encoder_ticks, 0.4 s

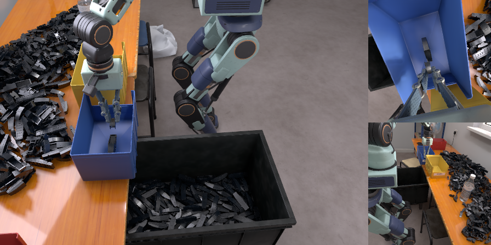R joints -64 66 -18 61 20 56 135, 397 530 780, 0 0 -100, 100 1 0, 13. Torso joints 342. Camera 241 1172 1431, -6 -68 -73, -100 7 2
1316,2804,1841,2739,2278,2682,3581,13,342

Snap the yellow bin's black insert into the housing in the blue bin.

1256,2820,1797,2752,2254,2611,3642,0,342
